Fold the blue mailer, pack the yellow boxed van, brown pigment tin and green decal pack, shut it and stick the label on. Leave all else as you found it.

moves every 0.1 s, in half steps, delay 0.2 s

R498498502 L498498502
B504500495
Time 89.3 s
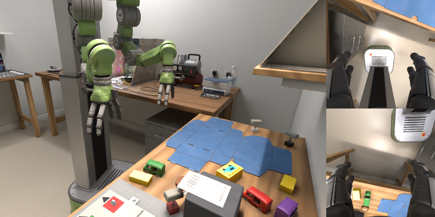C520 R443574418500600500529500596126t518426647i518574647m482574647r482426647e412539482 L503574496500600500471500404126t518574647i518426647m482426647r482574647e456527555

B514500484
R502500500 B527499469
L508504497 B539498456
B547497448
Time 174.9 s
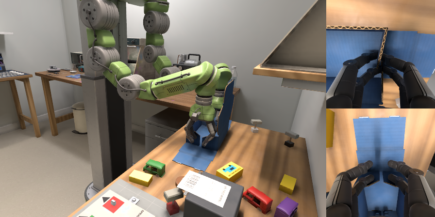C520 R534589416501600500413500550032t519476647i518524647m482525647r482476646e465546446 L563596468501600500550500587000t518502642i518488645m482497644r482511645e509546521

Rm500498499
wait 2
R502500506
R507500516500498500500m500499500
R509500519
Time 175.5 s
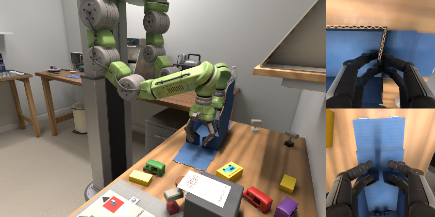C520 R534589416500600500413500550032t519476647i518524647m482524647r482476646e465546446 L563596468501600499550500587000t518502642i518488645m482497644r482510645e508547522

R510500521
R507500516
hold
Rr500501501
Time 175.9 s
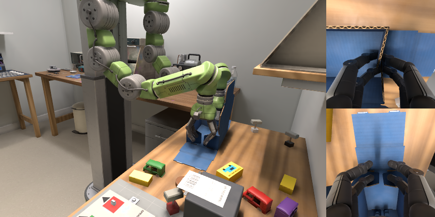C520 R536589420500600500413500549032t519476647i518524647m482523646r482476646e466546447 L563596468501600499550500586000t518502642i518488645m482497644r482511645e508547522

hold
hold
R500498506m500501500r500501500 L498502502
R505498510498498500500 L500506504
R507500514r500501499 L500508504
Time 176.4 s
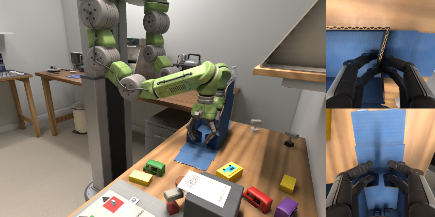C520 R536589420501600500413500549032t519476647i518524647m482523646r482476647e466546447 L563596468501600499550500586000t518502642i518488645m482497644r482511645e508547522

R507502518r500500499 L500508506
R509502519
R509504519
R510504521
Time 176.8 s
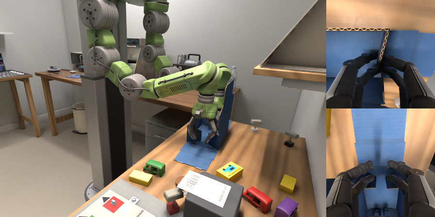C520 R537589422500600499413501549032t519476647i518524647m482524646r482478647e467546448 L564596469501600499550500587000t518502642i518488645m482496644r482510645e508547522

R510504521r500498500
R507502514
R502500506r500498500
Rr500498500
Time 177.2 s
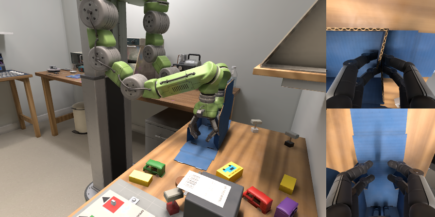C520 R539590426500600499413501549032t519476647i518524647m482524646r482477646e468546449 L564596469501600499550500587000t518502642i518488645m482497644r482510645e508547522

Rm500501500
Rt500499500i500502500m500503501r500497501
R500502504t500493500i500507500m500509501r500490501
R503506510t500488500i500512500m500517500r500483500 L498506504
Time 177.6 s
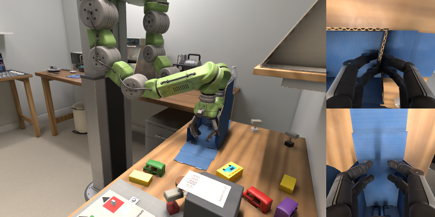C520 R540590427500600499413501549032t519476647i518524647m482524646r482476646e468546449 L564596469501600499550500587000t518502642i518488645m482497644r482510645e508547522

R505510514t500484500i500516500m500523499r500476499
R505512514t500485500i500516500m500525498r500474498 L498506502
R505510512t500489500m500521497r500479497
R503510510t500495500m500518497r500483497
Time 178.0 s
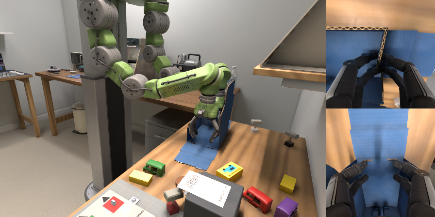C520 R541592429500600499413501549060t519461647i518538647m482540647r482460647e468546450 L564596469502600499550500587000t518502642i518488645m482497644r482510645e508547522

R503508510r500485498
hold
Rm500515498
hold
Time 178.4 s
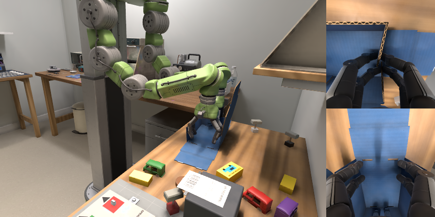C520 R541592429501600500413501549076t519454647i518545647m482546646r482454646e468547450 L564595469502600499550500586000t519502642i518488645m482497643r482511645e508547522

R501502510
R501494508
R500470506r500488499
R498444500500500502500
R482432475504516502500m500516499
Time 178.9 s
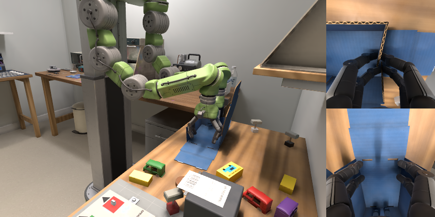C520 R541592429501600500413501549076t519454647i518546647m482545646r482453646e468547450 L564595469502600499550500586000t519502642i518488645m482497643r482511645e508547522

R462430447508540499500 L494512502502498500500
R440444420514566499500r500491499 L490506503497498492500
R423460403522586500500m500496500r500500499 L488492503493500482500
R425476405532592506500m500488501r500508501 L484482507486500471500
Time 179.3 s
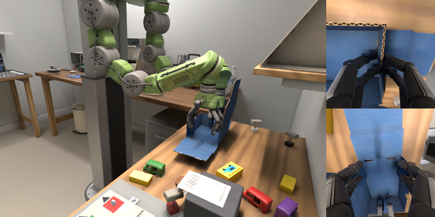C520 R537579425501600502421499561076t519454647i518546647m482556646r482446646e468542447 L564596469502600499550500587000t519502642i518488645m482497643r482511645e508547522

R438494418545590511500m500488501r500510501 L483474509479500461500
R455514431555582512500r500508501e489436435 L481472511477500460500e459518537
R472532440561574512500e499458426 L481476513479500459500e429522571
R495544458545552509500m500498500e509502437 L483484509481500465500e438510565
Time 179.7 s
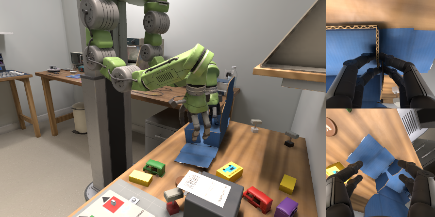C520 R522574406507597525475477594076t519454647i518546647m482550646r482449646e461534437 L562592470521597489550499587000t519502642i518488645m482497644r482511645e497552531

R516552477520522505500 L486492507486500477500
R520538493r500501500 L494494504493500486500
hold
R500502504
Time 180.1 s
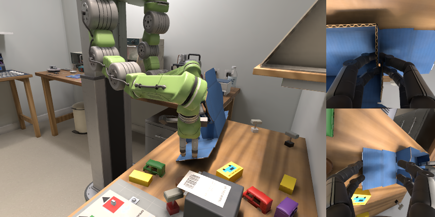C520 R521582396516584552512446584076t519454647i518546647m482546647r482453647e462531424 L559588471544587476550499587000t519502642i518488645m482497644r482511645e486555544

hold
hold
hold
R513510483498500500500
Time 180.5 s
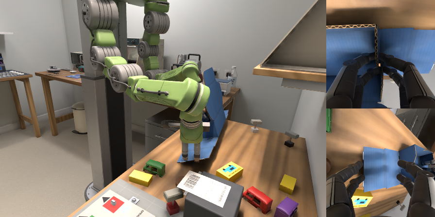C520 R522584396516585551512447584076t519454647i518546647m482546646r482454647e463532424 L559588471545586475550499587000t519502642i518488645m482497644r482511645e485555545

R526522470498498502500
R529532480
R526538496
R521528515
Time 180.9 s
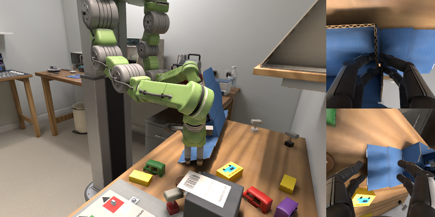C520 R525586393515585551512447584076t519454647i518546647m482546646r482454647e466531420 L559588472545586475550499587000t519502642i518488645m482497644r482511645e485555545

R518512529
R514504533
R512500531
R506492522 L498498500502500500500
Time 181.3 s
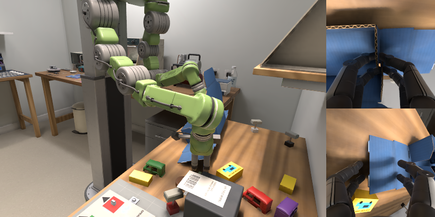C520 R530593394514585551512448584076t519454647i518546647m482546646r482454647e469533420 L559588471545586476550499587000t519502642i518488645m482497644r482511645e485555545

R499486516 L498498500504498500500
R493478513500504500500 L502500498504498504500
R491472513498508500500 L504504498507500510500
R493470515496512502500 L508508497509500517500
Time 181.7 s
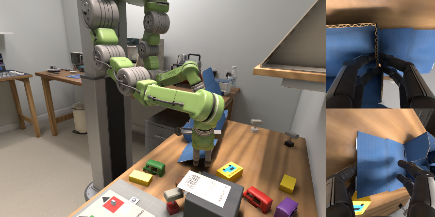C520 R532591399514585550512448585076t519454647i518546647m482546646r482454647e469534423 L559588471546586477549497587000t519502642i518488645m482497644r482511645e485555545

R499472516498514504500 L512512497512500523500
R507470520498516506500t499501500 L516514495514500529500
R514466523496518506500 L516516493514500531500
R520464529496518506500 L514518493514500531500
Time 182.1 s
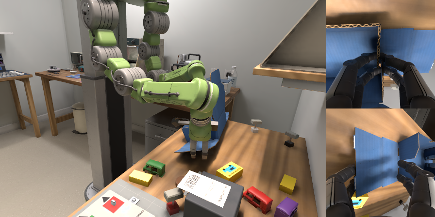C520 R531585402517586547520450584076t519453647i518546647m482546646r482454647e466535427 L560590471535592483549497587000t519502642i518488645m482497644r482511645e491553538

R524464532496518504500 L512520497514500529500
R529464534498516504500t500502500 L508526497512500525500
R529466536500512504500 L506528498510500521500
R527466540500508502500t501501500 L502526500
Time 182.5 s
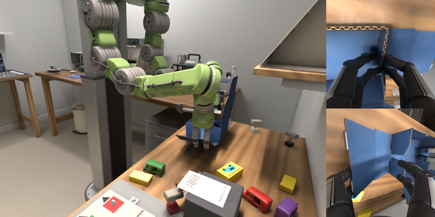C520 R535578407520589542534454582076t518454647i518546647m482546646r482454647e466536431 L563594469512599495550499587000t519502642i518488645m482497644r482511645e503549526

R523470544 L500524502502500504500
R521474547
R523480546r500502500
R523486542 L498518504
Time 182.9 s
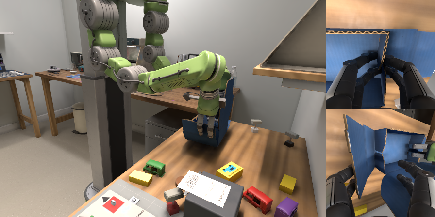C520 R541571416521589540540455580076t519454647i518546647m482546646r482453647e468535434 L564597469502600499550500587000t518502641i518488645m482498643r482512646e508547522

R519490539
R512494523r500503500
hold
R500500502
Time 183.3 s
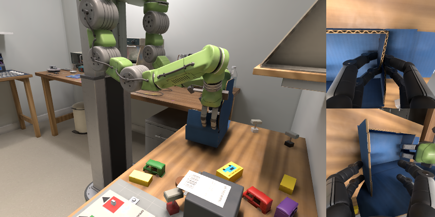C520 R546567425521589540540455580076t519454647i518546647m482546646r482453647e470535437 L564597469501600499550500587000t518501641i518488645m482498642r482512646e508547522

Rt499500500
R496498496i500497500m500497500r500501500
R476490474496500502500i500492500m500491500
R456482447494500502500i500488500m500488500
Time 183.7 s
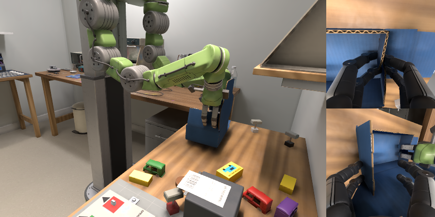C520 R546567426521589541540454580076t519454647i518546647m482546646r482453647e470535438 L564597469501600499550500587000t518501641i518488645m482498642r482512646e508547522

R447482436494500502500i500488500m500488500r500501500
R447488432492498505500t501511499i500488498m500488498r500516499
R453502427492498505500t501525496i500474492m500473492r500535493
R461518427492500505500t500535491i500462484m500462484r500547485
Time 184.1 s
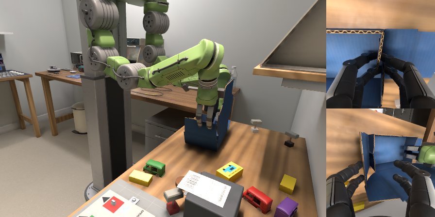C520 R538564416520590538541457581065t518454647i518535647m482535647r482453647e467532435 L564597469502600499550500587000t518501641i518488645m482498643r482511645e508547522

R465528426490500505500t500530491i500467486m500467486r500538486
R469526436492500505500t500490504i500520507m500520507r500484506e497492480
R483512465i500530511
Ri500527509
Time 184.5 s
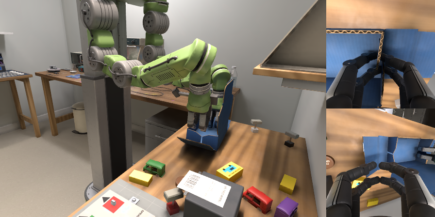C520 R528568400517593533541463583000t518488639i518500635m482504636r482493637e464529431 L564597468502600499550500587000t518501641i518488645m482498643r482511645e508547522

hold
hold
R500500502500500500500i500502500 L500500502500500500500
Ri500501500
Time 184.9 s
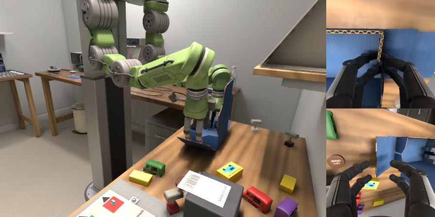C520 R526569395516594531542465584044t519469647i518529646m482529646r482470646e463528429 L564597469502600499550500587000t518501641i518488645m482498643r482511645e508547522

hold
hold
hold
R484512467496500502500
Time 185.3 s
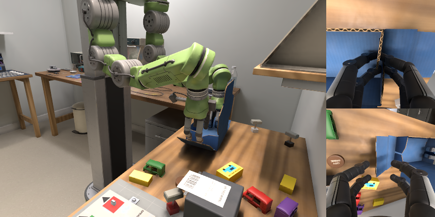C520 R526570395516594531542465584046t519469647i518531646m482530646r482469647e463528429 L564597468501600499550500587000t518501641i518488645m482498643r482512646e508547522

R469524436492500505500
R476520452
R491506485496500500500
hold
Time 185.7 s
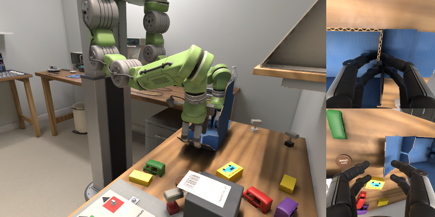C520 R522572388514595529542468585046t519469647i518531646m482530646r482469647e463528426 L564597469501600499550500587000t518501641i518488645m482498643r482512646e508547522

hold
hold
hold
hold
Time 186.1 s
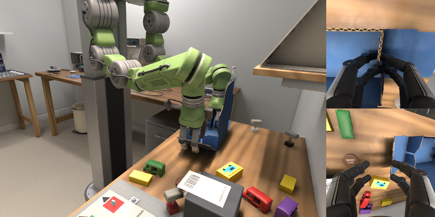C520 R521573386514595528542469585046t519469647i518531646m482530646r482469647e463528426 L564597468501600499550500587000t518501641i518488645m482498643r482512646e508547522

R500498502
R500498504
hold
hold
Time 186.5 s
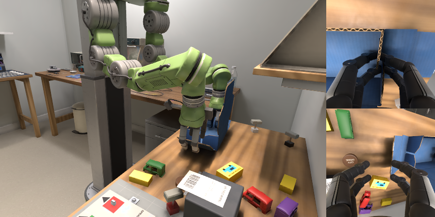C520 R521573386514595528542469585046t519469647i518531646m482530646r482469647e463528426 L564597468501600499550500587000t518501641i518488645m482498643r482512646e508547522

hold
R480530505500506500500
R465558509500510502500
R477560518502506500500
R504542526502502498500
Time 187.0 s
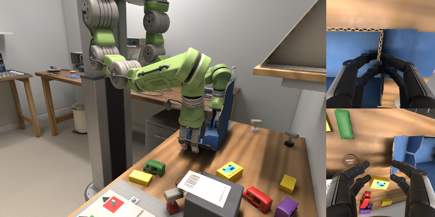C520 R520575386515595527544469584046t519469647i518531646m482530646r482469647e461530427 L564597468501600499550500587000t518501641i518488645m482498643r482512646e508547522

R521510541504500498500
R528480554506500498500
R531466564508500497500i500504501m500504501
R531466568510500497500i500508502m500507502
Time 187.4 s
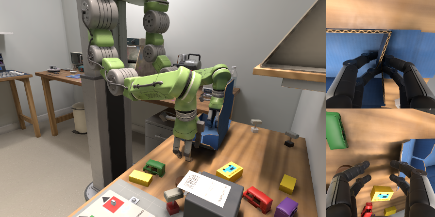C520 R519584391516594529546467582043t519469647i518527646m482527646r482469647e459536431 L564597469501600499550500587000t518502642i518488645m482498643r482512646e508547522

R531474568508500497500i500509502m500509502
R533478564506500498500i500506501m500506501
R531488564
R528494560m500501500
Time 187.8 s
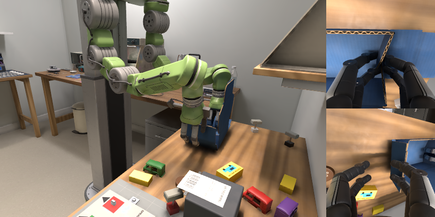C520 R526576404519592534545461580047t519469647i518532647m482531647r482469647e460536434 L564597469501600499550500586000t518502642i518488645m482498643r482512646e508547522

R526498554i500501500m500498500 L498498500
R523502546i500500501 L498494500
R519508539i500499500m500498500 L498488500498500498500
R514512531498500500500 L498484500498500496500
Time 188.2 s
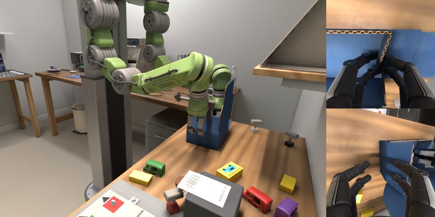C520 R533575417519591535545460579049t519469647i518534647m482533647r482469647e461538439 L564597469501600499550500586000t518502642i518488645m482498643r482512646e508547522

R512518527496500500500i500501500 L498486500
R512524527494498502500 L496492500
R510532525488500505500m500501500
R507536520483500509500
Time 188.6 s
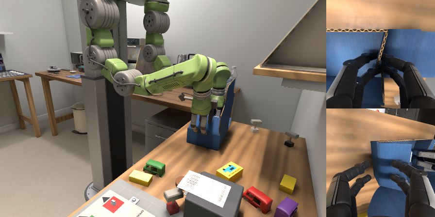C520 R537577423519592534545461580045t519469647i518530647m482530647r482469647e462540442 L564595469503600498550500586000t518502642i518488645m482498643r482512646e508546523

R505540514477500512500m500502500
R503542508471500514500
R500542506469500516500i500499500
R498538504471500516500
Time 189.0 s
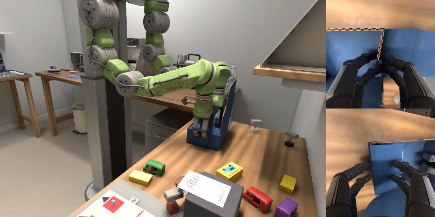C520 R539585427512597523547474584047t519469647i518532647m482530646r482469647e464542445 L564594469503600498550500586000t518501642i518488645m482498643r482512646e507546523

R498524502481500509500
hold
R498500498i500499499
hold
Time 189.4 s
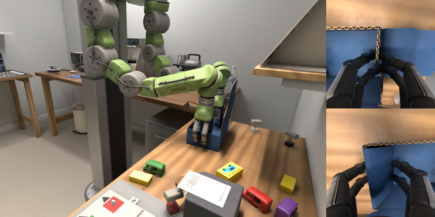C520 R539593428502600504549496587047t519469647i518532647m482532646r482469647e466543449 L564594469503600498550500586000t519501641i518488645m482498643r482512646e507546523

hold
R502502500496496502500t500504500r500504500 L500502502
R506502498494494504500t500505500i500500501r500505500 L500506502
R506502498494496502500t499500500r500505500 L498506500
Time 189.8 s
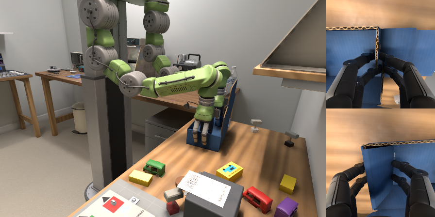C520 R539593427502600503549496587047t519469647i518531646m482532646r482469647e466543449 L564594469503600498550500586000t519501641i518488645m482498643r482512646e507546523

R500502498t500505499i500492499m500492499r500507499 L498506500
R496500494t500516495i500475492m500475493r500521493
R493500492t500526490i500463484m500463485r500535484
R493498492t500525489i500467485m500466485r500535482
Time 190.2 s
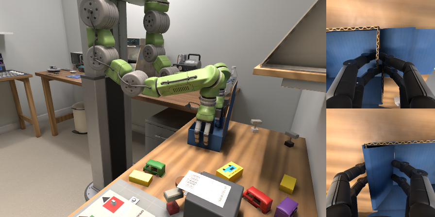C520 R540593427500600500546500589044t518471647i518531647m482532646r482473647e467542449 L564596469503600498550500586000t519501641i518488645m482498643r482512646e507547523

R496498494t500517492i500479491m500478490r500528486
R496498494i500482493r500525488
R496500494t500516494i500480492m500479491r500526488
R496500494
